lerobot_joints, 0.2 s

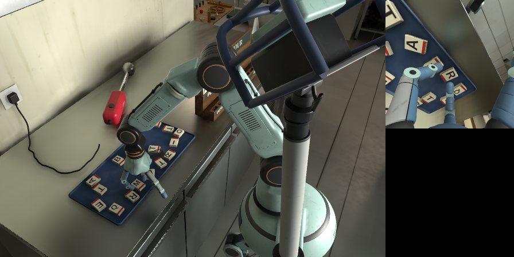R joints -10 18 112 0 43 -89, 420 80 66, -3 2 -100, -14 99 3, 100, tips 0 -25 147, 98 57 127, -31 18 146. Torso joints 268. Base. Camera 24 723 971, 22 -72 -66, -96 -29 -1
{"j1.pos": -9.6, "j2.pos": 18.4, "j3.pos": 111.7, "j4.pos": 0.4, "j5.pos": 42.9, "j6.pos": -89.0, "grip.pos": 70, "thumb_x.pos": 0.0, "thumb_y.pos": -24.9, "thumb_z.pos": 147.0, "index_x.pos": 97.6, "index_y.pos": 56.6, "index_z.pos": 126.5, "middle_x.pos": -30.7, "middle_y.pos": 18.2, "middle_z.pos": 146.4, "t1.pos": 267.9, "forward.pos": 0.0, "left.pos": 0.0, "turn_left.pos": 0.0}

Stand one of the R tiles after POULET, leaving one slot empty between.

{"j1.pos": -13.6, "j2.pos": 20.1, "j3.pos": 110.6, "j4.pos": -3.1, "j5.pos": 41.4, "j6.pos": -89.8, "grip.pos": 70, "thumb_x.pos": 0.0, "thumb_y.pos": -24.8, "thumb_z.pos": 147.0, "index_x.pos": 97.4, "index_y.pos": 56.2, "index_z.pos": 126.0, "middle_x.pos": -30.8, "middle_y.pos": 18.3, "middle_z.pos": 146.3, "t1.pos": 267.9, "forward.pos": 0.0, "left.pos": 0.0, "turn_left.pos": 0.0}
